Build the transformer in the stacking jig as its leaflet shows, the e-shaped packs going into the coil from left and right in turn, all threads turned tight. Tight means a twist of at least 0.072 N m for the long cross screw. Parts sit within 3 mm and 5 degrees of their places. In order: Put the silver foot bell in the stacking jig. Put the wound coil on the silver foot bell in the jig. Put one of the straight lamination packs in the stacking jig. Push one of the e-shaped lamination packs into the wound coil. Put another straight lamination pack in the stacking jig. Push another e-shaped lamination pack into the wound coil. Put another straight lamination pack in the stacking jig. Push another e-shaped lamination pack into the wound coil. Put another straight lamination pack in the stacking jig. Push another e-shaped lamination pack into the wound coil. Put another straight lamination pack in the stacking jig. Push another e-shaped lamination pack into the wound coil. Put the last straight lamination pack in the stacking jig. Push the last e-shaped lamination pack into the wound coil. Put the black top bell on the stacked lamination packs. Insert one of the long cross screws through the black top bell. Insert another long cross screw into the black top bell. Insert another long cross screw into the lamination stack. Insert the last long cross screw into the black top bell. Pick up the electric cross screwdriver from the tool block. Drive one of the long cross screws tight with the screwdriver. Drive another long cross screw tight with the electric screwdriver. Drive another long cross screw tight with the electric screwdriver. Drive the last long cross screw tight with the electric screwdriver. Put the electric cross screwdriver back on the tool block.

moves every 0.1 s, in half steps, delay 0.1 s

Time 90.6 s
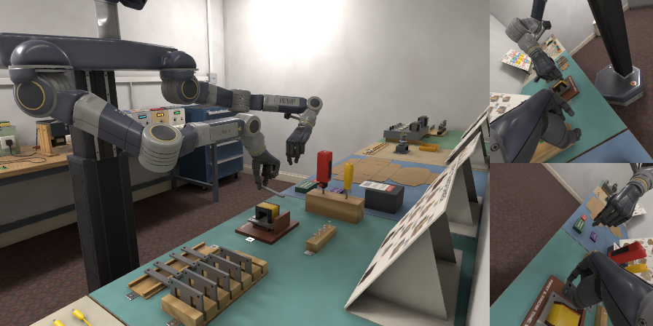C514 R514592507498599488561510579003t518534624i516558625m506545562r490543556l478542551e448542433 L547583554497600497562504579015t515474625i515433625m506456574r490460566l479461560e493525582

hold
R497496498
hold
hold
hold
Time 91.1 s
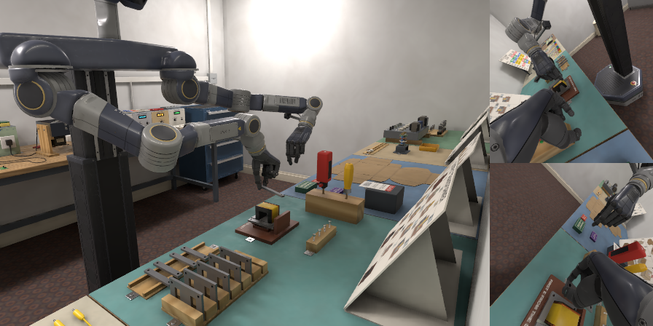C514 R514591507498599488561510579003t518534624i516558625m506545562r490543556l478542551e448542433 L547583554497600497562504579015t515474625i515433625m506456574r490460566l479461560e493525582

R497522498498502499500
R498544496498504499500t501530486i506469484
R496554492501508498500
R495550486501512498500
R494544485498512499500e491514495
